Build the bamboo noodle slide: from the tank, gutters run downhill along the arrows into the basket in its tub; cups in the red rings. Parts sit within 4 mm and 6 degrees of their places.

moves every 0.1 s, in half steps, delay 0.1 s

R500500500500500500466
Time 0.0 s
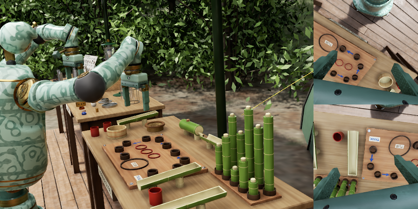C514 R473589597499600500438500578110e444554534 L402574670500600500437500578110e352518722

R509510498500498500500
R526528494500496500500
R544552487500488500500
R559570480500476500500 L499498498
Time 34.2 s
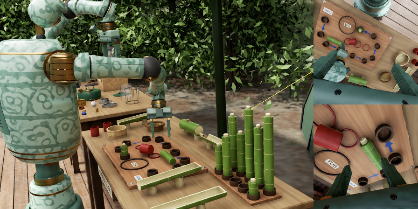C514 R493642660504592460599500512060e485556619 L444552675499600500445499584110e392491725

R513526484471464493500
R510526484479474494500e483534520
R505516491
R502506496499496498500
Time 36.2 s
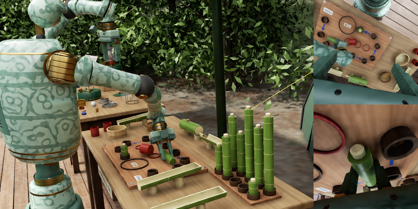C514 R498662649518583448594500533030e479572620 L444552675499600500445499584110e392491725

R498444504504502502500
R494430508507504502500
R484418521521512506500e532434466
R471414537536520512500e532432450
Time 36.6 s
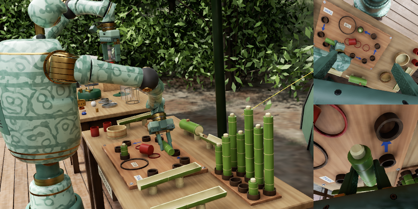C514 R496645652513590458596499527030e485561615 L444552675499600500445499584110e392492725

R459416557547524513500e526444447
R450424575553528511500e518462453
R448438588555528509500e510480465
R451444598555528506500
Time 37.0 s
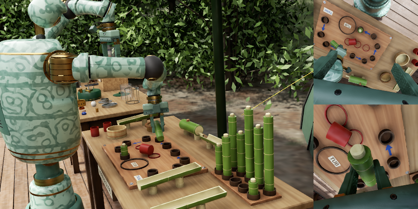C514 R487632667502599489600499510030e490552605 L444552675499600500445499584110e392491725

R454454604557528502500
R455460608557528500500
R458470613557528497500
R464478616557528494500
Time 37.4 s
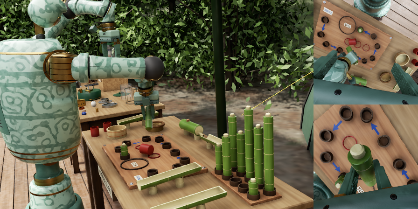C514 R478623689504596529599499488030e489555605 L444552675499600500445499584110e392491726

R469494616558528491500
R478508614557526487500
R489526608555526485500
R494540596553526485500
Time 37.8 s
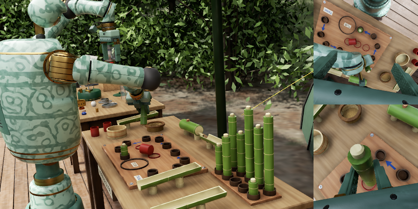C514 R473626716523572565594499467030e483569613 L444552675499600500445499584110e392491725

R498554572544524484500
R498560548533518486500
R498554525521510491500
R498544510
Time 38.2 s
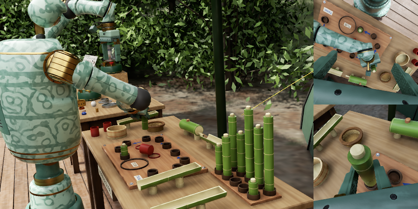C514 R473637726536556575590500457030e472587618 L444552675499600500445499584110e392491725

R498524501
R497510500
hold
hold
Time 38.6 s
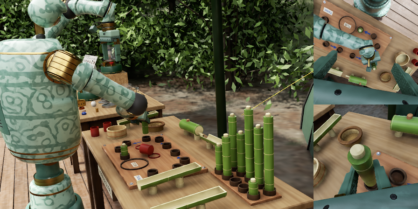C514 R473640726536555575590500457030e470589618 L444552675499600500445499584110e392491725

R500510500502500499500
R502522499
R500530497502500499500
R499532498
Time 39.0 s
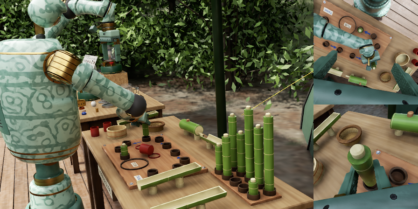C514 R473644726537554576590499457030e469591618 L444552675499600500445499584110e392491726

R498528501
R500524500
R499518498
R499514498
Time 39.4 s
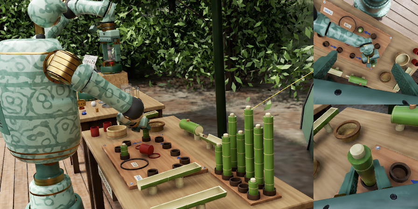C514 R473650726537554576590499457030e466594618 L444552675499600500445499584110e392491725

R500508500
hold
hold
R500508497500502500515
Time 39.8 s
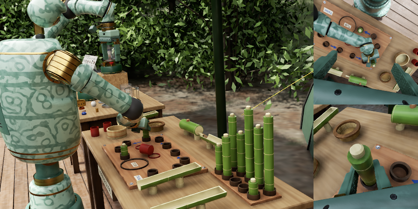C514 R473650726537554576590499457030e466594619 L444552675499600500445499584110e392491725

hold
R502508499498500501500
hold
hold
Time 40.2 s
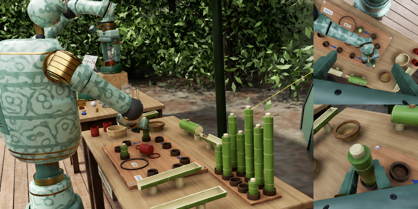C514 R473651726537554576590499457045e466594619 L444552675499600500445499584110e392491726

hold
R496496495
R488486479
R480474457
